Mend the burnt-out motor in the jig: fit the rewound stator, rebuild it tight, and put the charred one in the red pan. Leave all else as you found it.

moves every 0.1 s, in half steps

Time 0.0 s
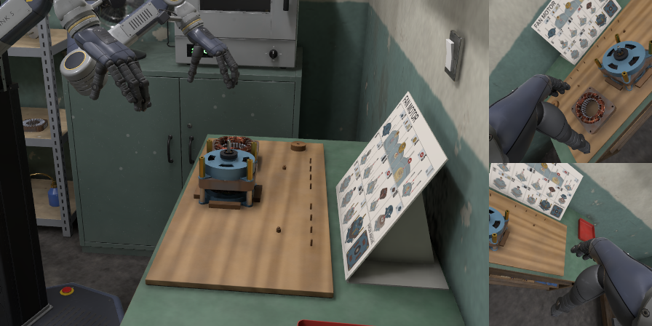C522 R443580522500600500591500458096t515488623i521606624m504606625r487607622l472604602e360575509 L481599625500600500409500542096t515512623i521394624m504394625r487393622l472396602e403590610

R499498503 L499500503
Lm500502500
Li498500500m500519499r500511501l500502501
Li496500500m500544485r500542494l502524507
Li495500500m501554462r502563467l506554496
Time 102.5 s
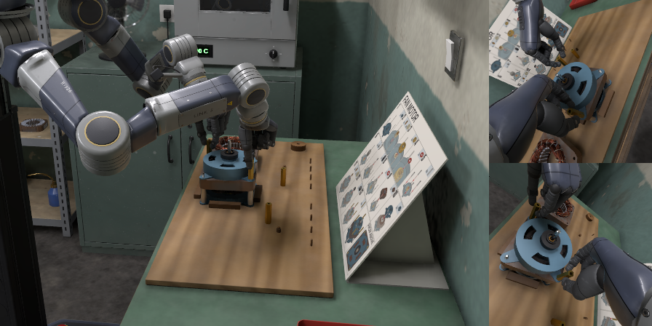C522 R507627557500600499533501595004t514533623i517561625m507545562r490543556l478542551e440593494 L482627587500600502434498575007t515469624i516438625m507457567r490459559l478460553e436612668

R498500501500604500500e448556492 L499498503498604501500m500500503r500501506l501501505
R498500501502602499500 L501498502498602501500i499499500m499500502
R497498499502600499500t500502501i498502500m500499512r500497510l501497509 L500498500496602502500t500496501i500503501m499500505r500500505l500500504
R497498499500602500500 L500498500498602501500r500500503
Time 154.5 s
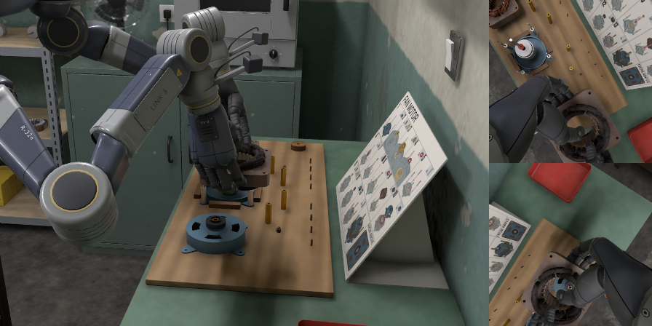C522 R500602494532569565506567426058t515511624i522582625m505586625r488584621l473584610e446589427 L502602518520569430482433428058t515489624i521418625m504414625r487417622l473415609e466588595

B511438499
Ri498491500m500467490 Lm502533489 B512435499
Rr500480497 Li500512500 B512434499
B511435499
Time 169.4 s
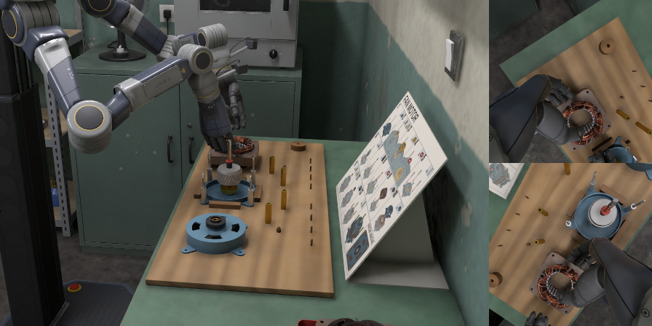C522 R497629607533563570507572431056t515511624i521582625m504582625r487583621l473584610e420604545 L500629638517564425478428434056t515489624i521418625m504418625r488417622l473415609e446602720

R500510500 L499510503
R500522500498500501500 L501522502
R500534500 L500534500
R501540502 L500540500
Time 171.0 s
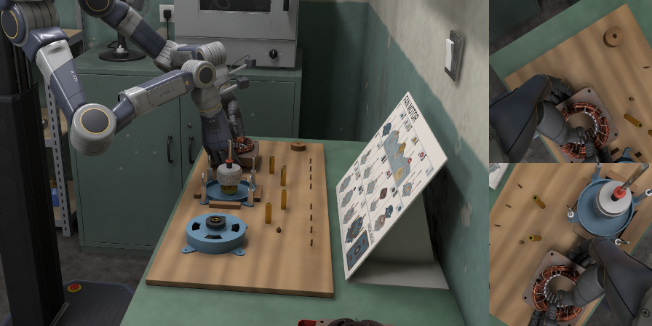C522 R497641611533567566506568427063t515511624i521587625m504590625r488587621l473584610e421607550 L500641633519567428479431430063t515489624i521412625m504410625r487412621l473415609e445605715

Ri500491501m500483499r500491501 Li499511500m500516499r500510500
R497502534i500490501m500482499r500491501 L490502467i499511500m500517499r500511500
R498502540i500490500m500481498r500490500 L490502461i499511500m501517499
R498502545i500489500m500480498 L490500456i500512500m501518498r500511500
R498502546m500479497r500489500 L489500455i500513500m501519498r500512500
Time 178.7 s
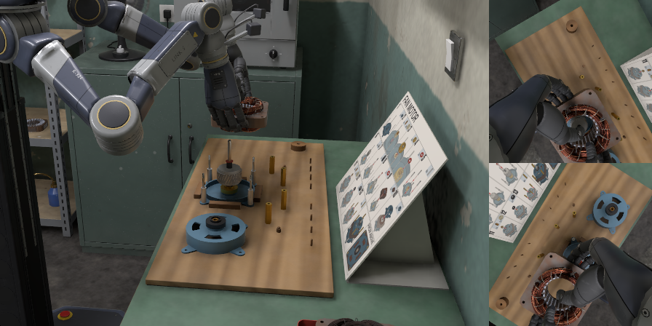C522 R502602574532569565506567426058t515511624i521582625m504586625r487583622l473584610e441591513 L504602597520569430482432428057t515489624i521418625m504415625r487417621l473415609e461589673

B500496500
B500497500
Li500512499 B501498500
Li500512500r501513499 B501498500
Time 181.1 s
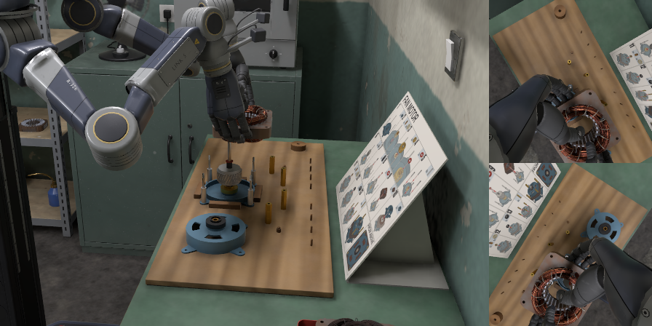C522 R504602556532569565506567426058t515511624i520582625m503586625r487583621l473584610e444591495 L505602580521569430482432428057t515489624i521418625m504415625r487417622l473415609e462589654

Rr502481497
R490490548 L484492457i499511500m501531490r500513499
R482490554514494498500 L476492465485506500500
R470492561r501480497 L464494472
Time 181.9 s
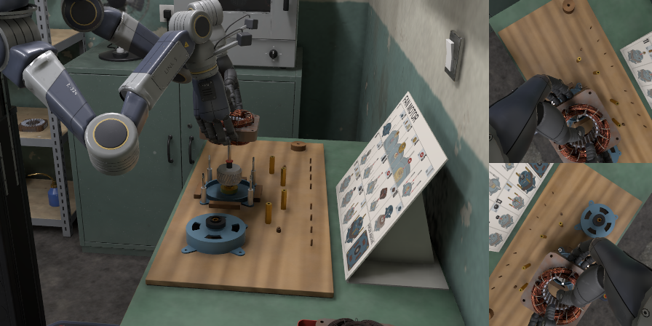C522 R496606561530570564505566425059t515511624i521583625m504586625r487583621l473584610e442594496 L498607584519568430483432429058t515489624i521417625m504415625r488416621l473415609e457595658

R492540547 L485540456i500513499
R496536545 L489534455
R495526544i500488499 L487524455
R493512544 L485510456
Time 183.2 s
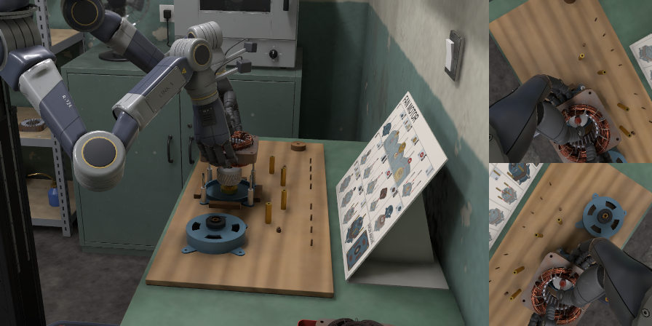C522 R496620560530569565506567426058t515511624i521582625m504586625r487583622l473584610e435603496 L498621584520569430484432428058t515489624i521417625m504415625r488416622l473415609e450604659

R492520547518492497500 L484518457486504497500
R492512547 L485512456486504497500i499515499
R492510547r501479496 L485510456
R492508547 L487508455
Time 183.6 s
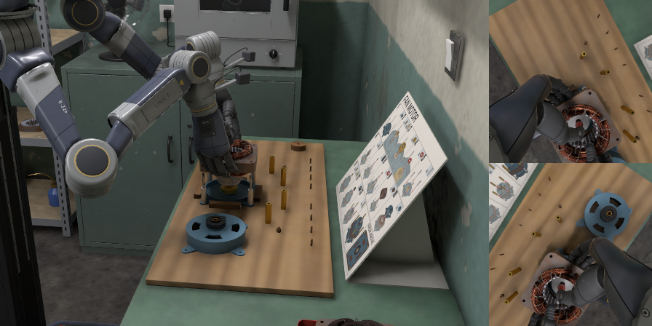C522 R496625560530569566507568427058t515511624i521582625m504586625r488583622l473584610e431606496 L497626584521569431484433428058t515489624i521417625m504415625r487416622l473415609e447606659

R492508547 L487508455r500517498
R492508547 L487506455
R492506547 L485506456
R493502549i500489500 L485502456
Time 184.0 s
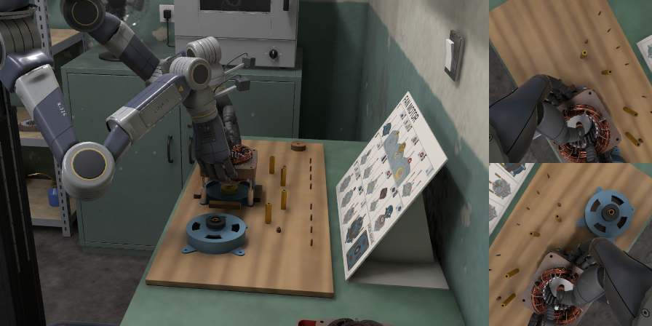C522 R496628560530569566507568427058t515511624i521582625m504586625r487583621l473584610e430608497 L497629584521569431484433428058t515489624i521417625m504415625r487417622l473415609e446608659

hold
R492494547 L487492455
hold
hold
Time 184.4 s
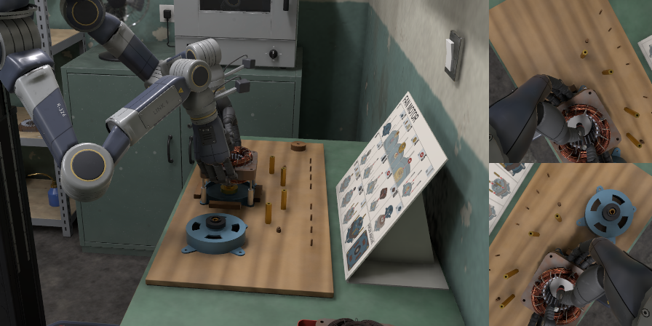C522 R496629560530569566507568427058t515511624i521582626m504586625r487583621l473584610e429608497 L498630584521569431484433428058t515489624i521417625m504415625r487417622l473415609e445608659

R492494547i500489499 L487492455
R492498547 L488498457
R491504545 L486504458
R491510545 L486510458
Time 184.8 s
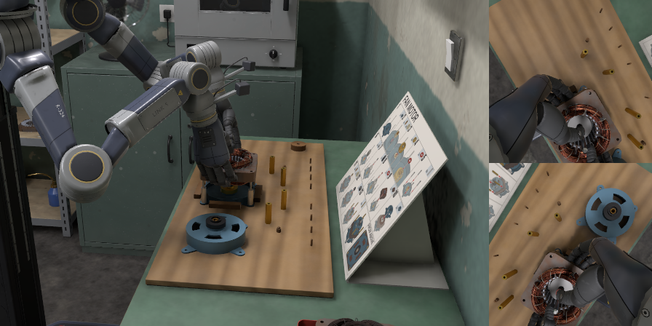C522 R496630560530569566507568427058t515511624i521582625m504586625r487583621l473584610e429609497 L498631584521569431484433428057t515489624i521418625m504415625r487417622l473415609e445609659

R493512544 L486512458i500515499r501516498
R493512544i500490499 L489512459i500515500
R491512545 L487512460
R491512545m501468490r502480497 L487510460
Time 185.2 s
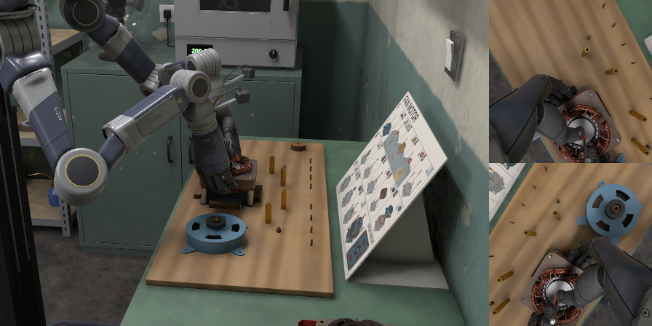C522 R496635560530569566507568427058t515511624i521582625m504586625r487582621l473584610e426611497 L497636584521569431484432428057t515489624i521418626m504416625r488418621l473415609e442611659

R493508544 L488506457
hold
Ri499491500 L487500455r500513499
Ri499492500r501482497 Li499512499r500512499
L487498455i499511498
R495496544m500470491 L488498457i499510498r500510500
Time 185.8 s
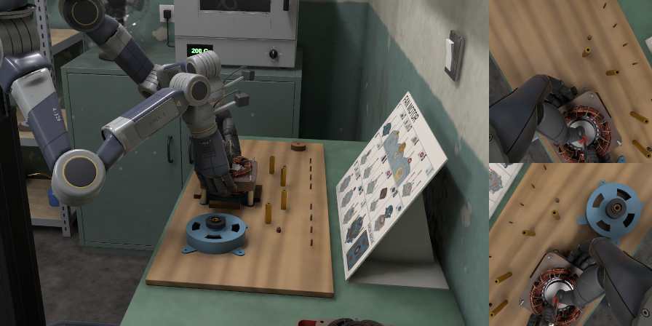C522 R496636560530569566507568427056t515511624i521581625m504584624r488581621l473584610e425612498 L498637584522569431484433428054t515489624i521421626m504419625r488420621l473415609e441612659

R494496535i499493500r501483497 L489498464i499509499m501527491
R493496525m500470492 L488498472r500509500
R492494517r500485497 L490498482i499507500r499508500
R492490506i500497500m501473492r500487498 L490494491i499505500m501524492r499506501
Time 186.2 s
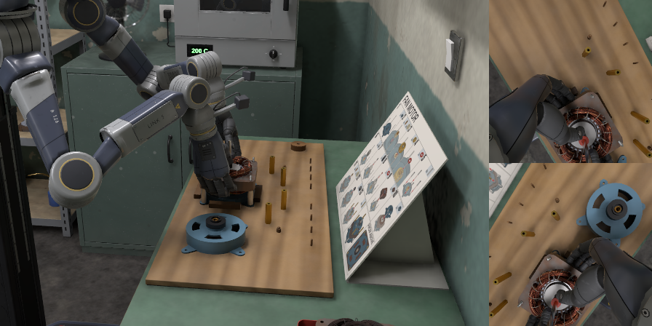C522 R495637559529567568508569428052t515511624i521577625m504579624r488576621l473584610e423613497 L498638585520568429483431429051t515489624i521424625m504422624r488424621l473415609e440612660

R491474495i500499500m501476493r500490498 L492488501i500503500r499503501
R492458486508498499500t500498500i500507500m501484495r500498500l500503500e504488483 L495476513i500501500m501520492
R493436483503492497500t500497500i500509500m500492498r500510502e518474477 L497456519i500499500m500519492r500499500e509486516
R496428476495484493500i500508500m500516505r499516502e522468475 L498438520499502498500i500495500m500516493r500497500
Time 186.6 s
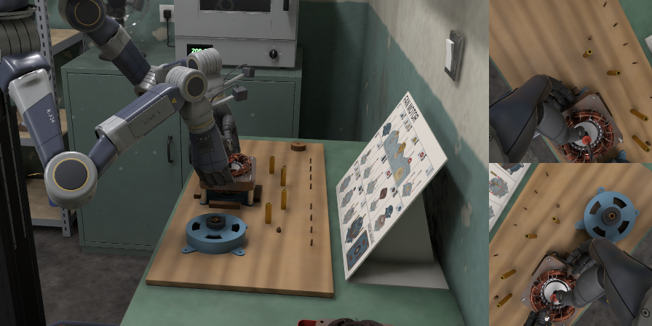C522 R494628555528565571512571431046t515509624i521581625m505559619r488571621l472587610e424610493 L497634588519565426482429432046t515489624i521425625m505431623r487426622l473416609e438612662

R496450471489464485500m499523506r499514501e504474470 L500430524506514493500i500493500m500509495r500493500
R498482466482448479500m499520504e483482461 L501442523510528489500m500489504r500493500
R499496463479440476500m500511501 L501464523517540484500i500497500m500483506
R497500462479440476500 L500484526520548480500m500484506
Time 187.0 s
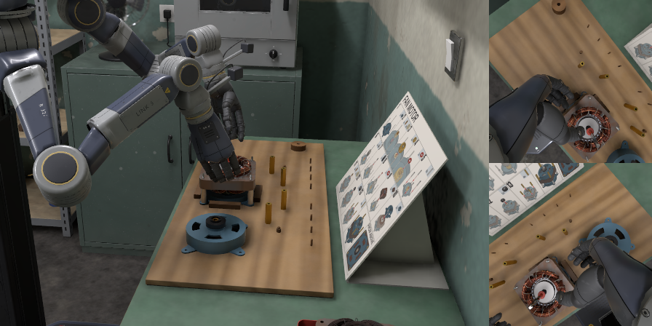C522 R494622548512571570546559433061t515508624i521585625m504583625r487585622l473587610e421606486 L497622593511569429463436432049t515489624i521419625m505430622r487418622l473415609e443606668

R494500466479440476500r500501500 L499494527522552480500m499488503
R495500467478438475500e470484465 L499494527522554480500e496476537
R495500467478438475500e470482465 L499494527522552480500m500496500e495474539
R494500466478440475500e472484471 L500494524521552478500e492476536
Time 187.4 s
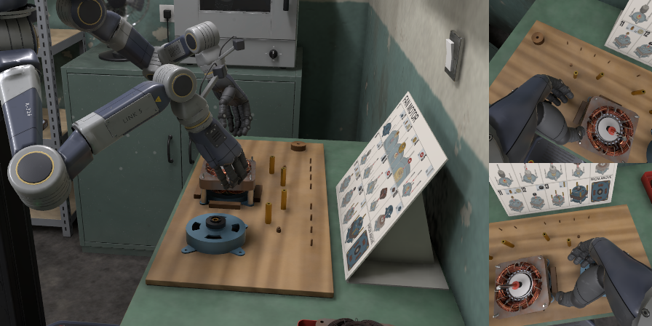C522 R492623540495581559582537456062t515508624i521585625m504585625r487586622l473587610e414603478 L497621599496580440429455445056t515489624i521418625m504418625r487418622l473415609e441601676

R495500467478440475500e474484474 L499494522521552478500e491476534
R493500468479438476500 L498494525522552480500
R493500468478438475500 L496494526522552480500
R493502468478440475500 L495494524522552480500
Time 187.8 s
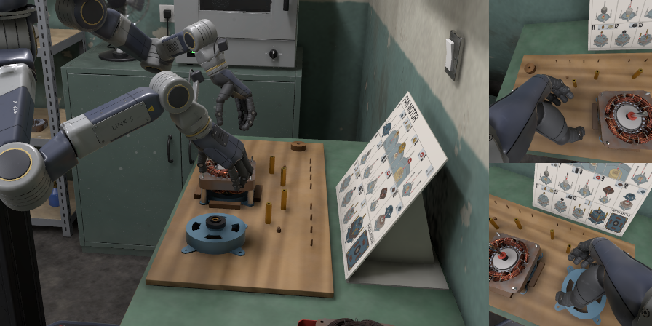C522 R491624532488591541599515495062t515508624i521585625m504585625r487586622l473587610e408600473 L497621605489590458407476473056t515489624i521418625m504418625r487418622l473415609e438596683

R490502467476440475500 L495494524521554478500e483474531
R490500467476438475500 L495494524521554478500e481472532
R491500469479438476500 L495494524522552480500e480474530
R491506469479440476500 L495494524522550480500e481476528
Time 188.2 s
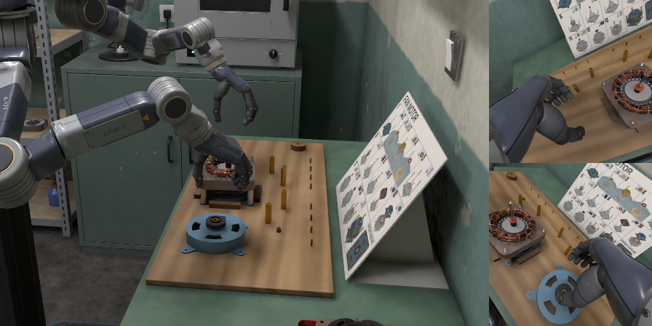C522 R490624524492598519592500539062t515508624i521585625m504585625r487586622l473587610e404596469 L496620611491597478401493511056t515489624i521418625m504418625r487418622l473415609e434590690

R491524474482446477500 L494496522520548480500e481478526
R491538480483456481500 L495496519516542482500e481480521
R495540489491474489500 L496496515512530488500
R497534497 L497498508508518492500
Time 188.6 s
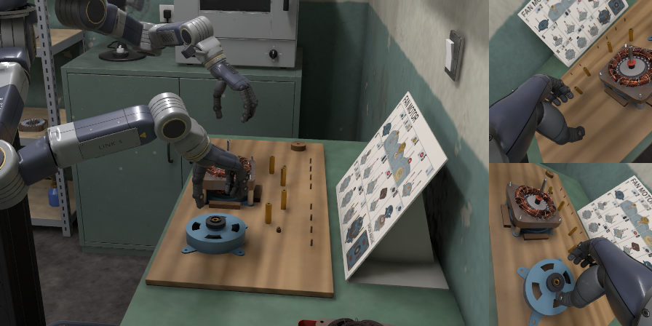C522 R489631519501600507575495566062t515508624i521585625m504585625r487586622l473587610e400598469 L496619616498600493409502540056t515489624i521418625m504418625r487418622l473415609e430586695

R498518501
R498504501 L498498501
hold
hold
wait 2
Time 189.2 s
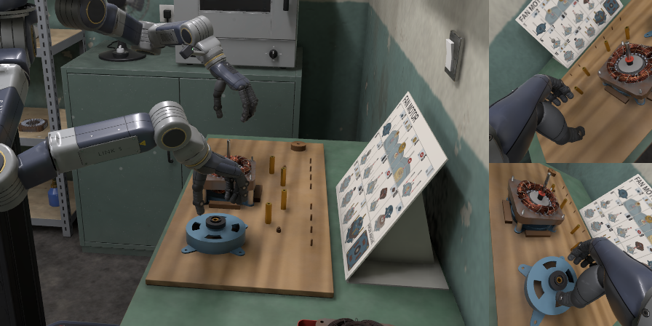C522 R489634519501600507574495567062t515508624i521585625m504585625r487586622l473587610e399599470 L496619616500600494410502543056t515489624i521418625m504418625r487418622l473415609e430585695

hold
R497498499
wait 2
R498500501498500501500t500501500i500499500m500499500r500499500
R498512501496500500500t500505500i500495500m500495500r500495500l500496500
R498524501492500501500
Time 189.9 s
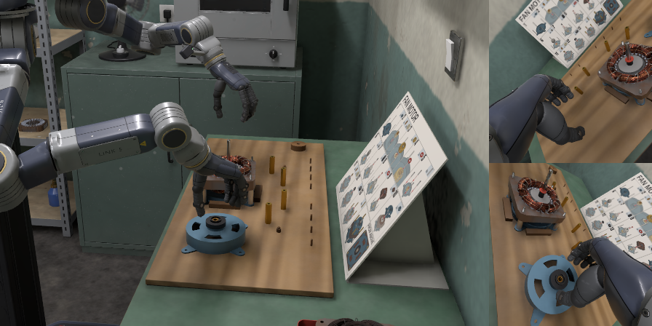C522 R489636519501600504574497567056t515511624i521582625m504582625r487583622l473584610e400599470 L496619616500600494410502543056t515489624i521418625m504418625r487418622l473415609e430585695

R498532501492500501500t500505500i500496500m500496500r500496500l500497499
R496536502492500501500t501505500i500498500m500499500l500498500e503504501
R496530502t500502500m500499500l500499500
R498522501t500505500i500496500m500498500r500494500l500494500
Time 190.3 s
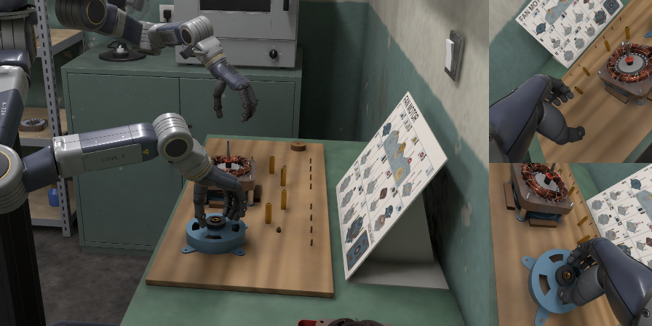C522 R489643519499600500574501567049t515515624i521579625m504580625r487580622l473582609e400600471 L496619616500600494410502543056t515489624i521418625m504418625r487418622l473415609e430586696

R498512501t500502500m500497500r500497500l500498500
R497502499499498498500t500510500i500489500m500489500r500490500l500491500
Rt500511500i500488500m500488500r500488500l500489500
R498498501500502500500t500507500m500488500r500488500l500489500
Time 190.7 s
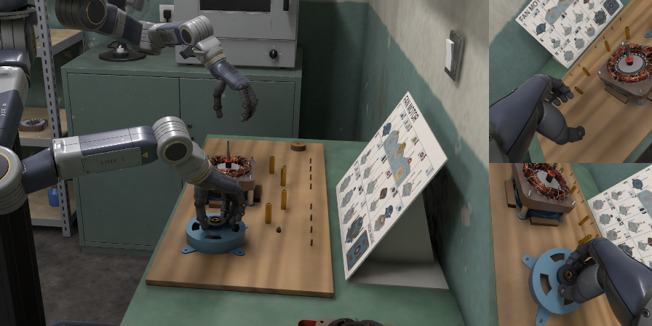C522 R489644519500600500574500567037t515520625i521572626m504571626r487567622l472570609e399601471 L496619616500600494410502543056t515489624i521418625m504418625r487418622l473415609e430586696

Rt500506499i500496499m500500499r500497500l500497500
Rt501516496i500494498m500500498
Rt502525493i500490497m500497498
Rt502524493i500488496m500495498
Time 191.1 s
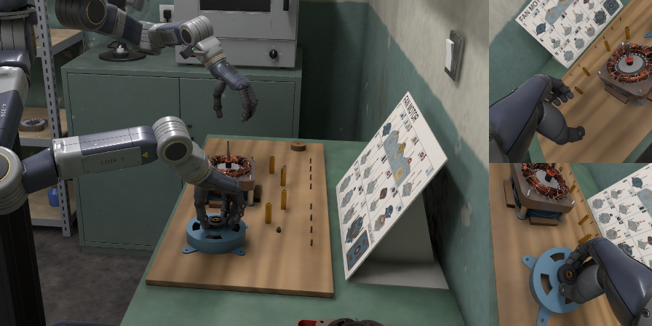C522 R489644519500600500575500566036t515522624i521573626m504573625r487566622l472569609e399601472 L496619616500600494410502543056t515489624i521418625m504418625r487418622l473415609e430586696

Rt502523494i499484496m500491498r500499500l500498500
R498492501
R498482501
R498466501
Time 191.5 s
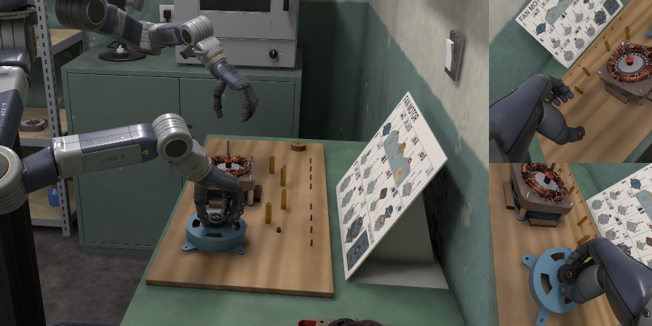C522 R489642519500600500575500566035t515522624i521572626m504572625r487565622l472567610e400601471 L496619616500600494410502543056t515489624i521418625m504418625r487418622l473415609e430586696

R498448501
R498430501
R498418501e522460480
R498414501e524454479
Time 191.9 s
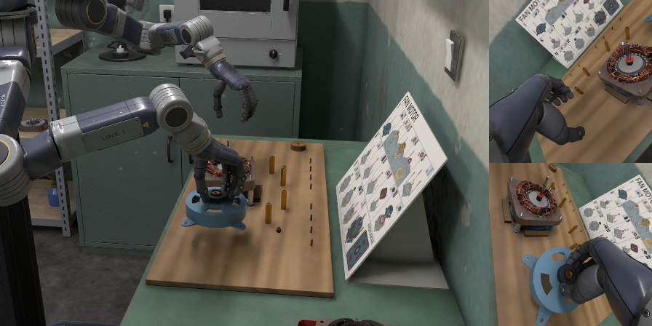C522 R489626519500600500575500567035t515522624i521572626m504572625r487565622l472567609e403595468 L496619616500600494410502543056t515489624i521418625m504418625r487418622l473415609e430586696

R498414501e524454481
R498416512e530458485
R501420528e540458491
R504438549e548464499
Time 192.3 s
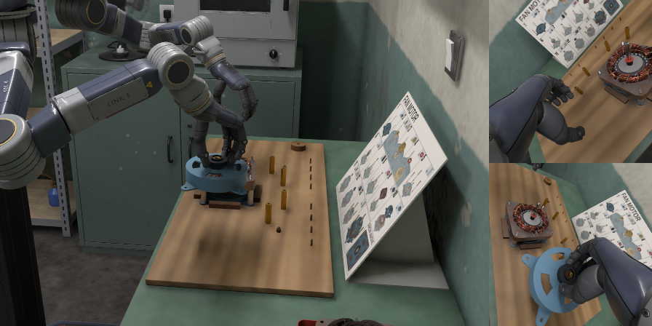C522 R489609523500600500575500566035t515522624i521572626m504572625r487565622l472567609e409585465 L496619616500600494410502543056t515489624i521418625m504418625r487418622l473415609e430586695

R505462567e554474509
R506482580e558484518
R508494584e559488525
R508498584e558490527
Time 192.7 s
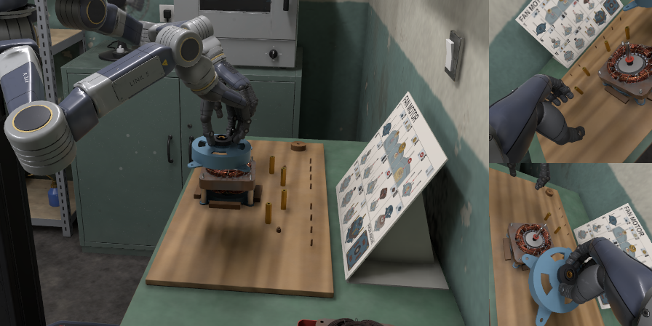C522 R491606538499600500575501567035t515522624i521572626m504572626r487565622l472567609e421581468 L496619616500600494410502543056t515489624i521418625m504418625r487418622l473415609e430585695

R506498585e560490533
R506500585500502500500e560490537
R508500584e560490542
R507498582e557490545
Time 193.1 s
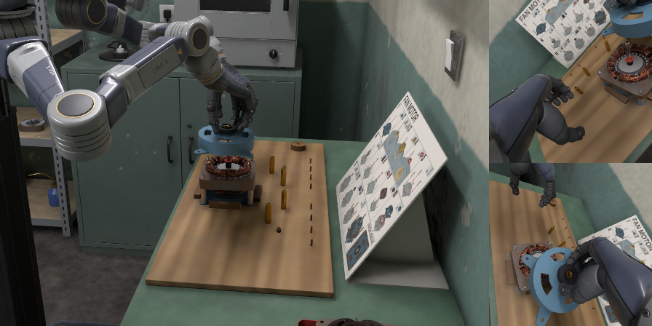C522 R493606557499600499575501566035t515522624i521572626m504572626r487565622l472567609e435578476 L496619616500600494410502543056t515489624i521418625m504418625r487418622l473415609e430586695

R506498580e554490549
R504498566e542492543
R502498545e529496531
R501498523501502497500e514500518
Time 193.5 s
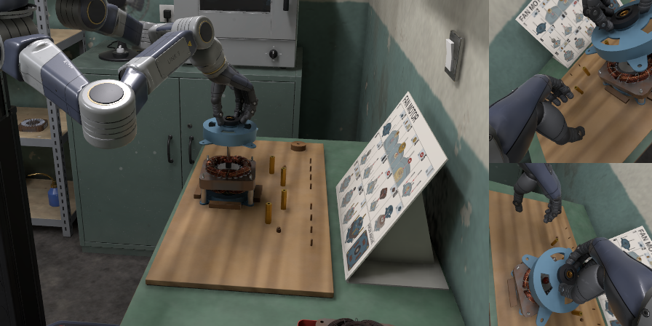C522 R495606572499600499575501566035t515522624i521572626m504572626r487565622l472567609e444576486 L496619616500600494410502543056t515489624i521418625m504418625r487418622l473415609e430586696

Re505500507
R497496499
hold
hold
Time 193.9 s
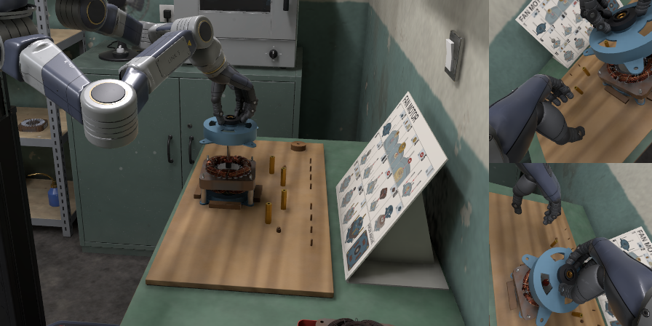C522 R495606573500600500576500565035t515522624i521572626m504572626r487565622l472567609e445576486 L496619616500600494410502543056t515489624i521418625m504418625r487418622l473415609e430586696

Rt501522494m501491497
hold
R497498497
hold
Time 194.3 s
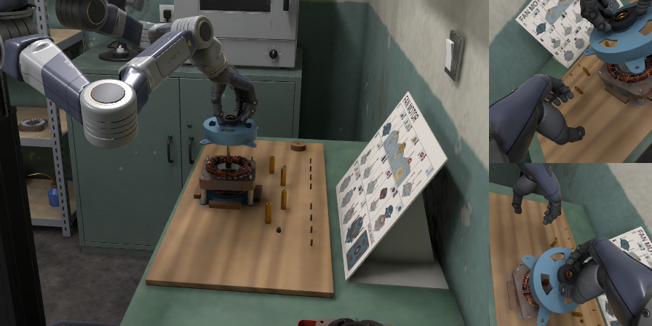C522 R495606573500600500576500565035t515522624i521572626m504572625r487565622l472567609e445576486 L496619616500600494410502543056t515489624i521418625m504418625r487418622l473415609e430586696

hold
R497500499
R496508500500498500500
R494518501
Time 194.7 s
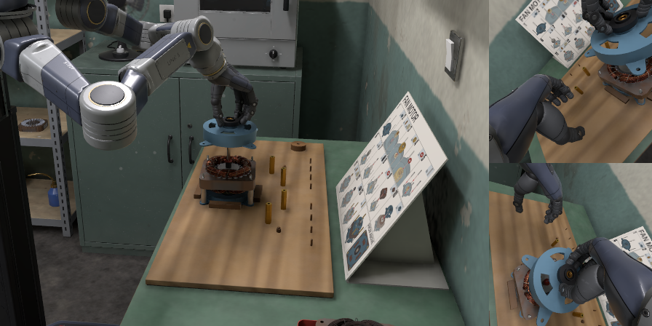C522 R495608573500600500575500566035t515522624i521572626m504572625r487565622l472567609e445577486 L496619616500600494410502543056t515489624i521418625m504418625r487418622l473415609e430586696

R493524499500498500500
R493528499
R496528500
R496528500
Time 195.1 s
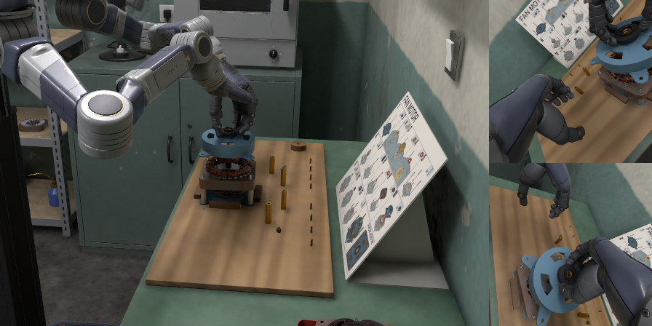C522 R494615573500600500575500566035t515522624i521572626m504572625r487565622l472567609e443581486 L496619616500600494410502543056t515489624i521418625m504418625r487418622l473415609e430586696

R497528499
R497528499e494510501
R497526499
R497522499
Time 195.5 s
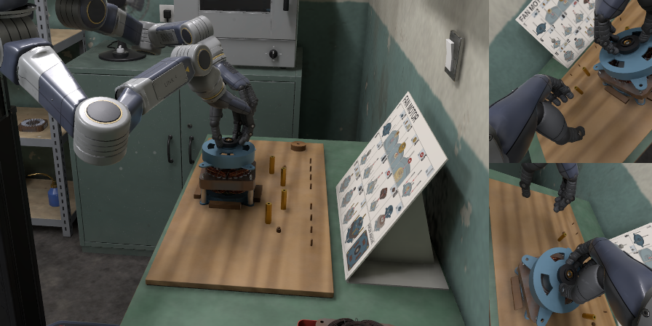C522 R494621573500600500575500566035t515522624i521572626m504572625r487565622l472567609e441584486 L496619616500600494410502543056t515489624i521418625m504418625r487418622l473415609e430585695

R497520499
R499516498
R497516499
R497518499
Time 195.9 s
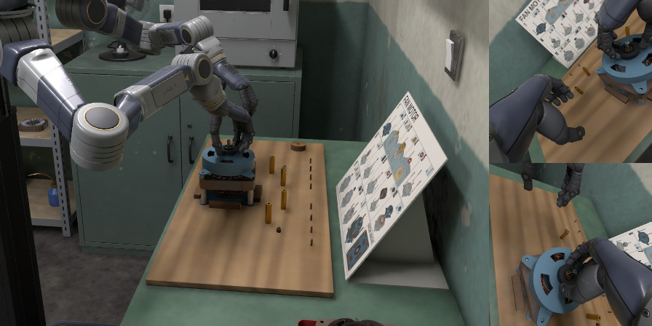C522 R494625573500600500575500566035t515522624i521572626m504572625r487565622l472567609e440587486 L496619616500600494410502543056t515489624i521418625m504418625r487418622l473415609e430586695

R497516499
R497514499
hold
hold
Ri499486497 L497500499
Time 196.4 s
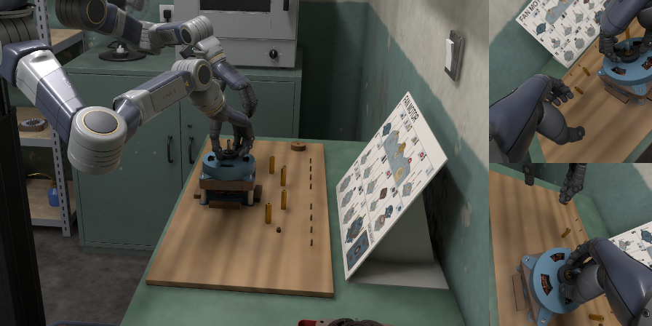C522 R494628573500600500575500566035t515522624i521572626m504572625r487565622l472567609e439588486 L496619616500600494410502543056t515489624i521418625m504418625r487418622l473415609e430585695

R497502499t501511498i500493499m500496499
Rt500499500i501500500m500501500
Rt500498500i500502500m500502500r500502500l500502500
Rt500498500i500503500m500503500r500504500l500504500
Rt500497500i499503500m500503500r500505500l500505500
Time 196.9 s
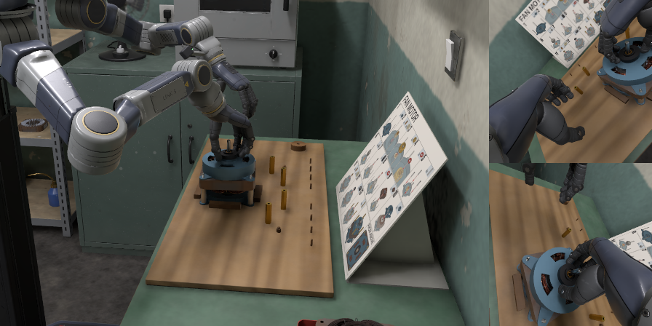C522 R494628573500600500575500566041t515519624i521575626m504575625r487568622l472570610e439589486 L496620616500600494410502543056t515489624i521418625m504418625r487418622l473415609e430586695

Rt500492500i500507500m500508500r500513500l500513500
Rt500492500i500507500r500514500l500514500
hold
Rm500501500
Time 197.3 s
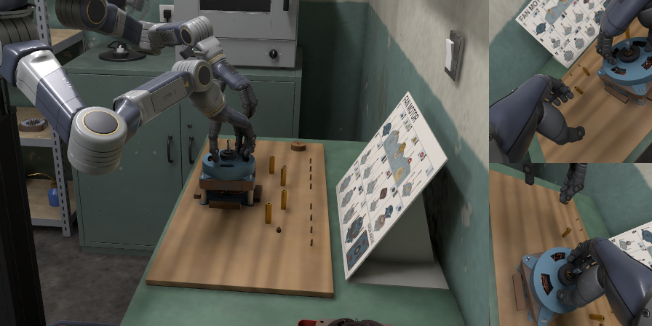C522 R494628573500600500575500566056t515511624i521582626m504582625r487582622l472584610e439589486 L496619616500600494410502543056t515489624i521418625m504418625r487418622l473415609e430586695

hold
R498490501
R498478501
R497460499e512478497
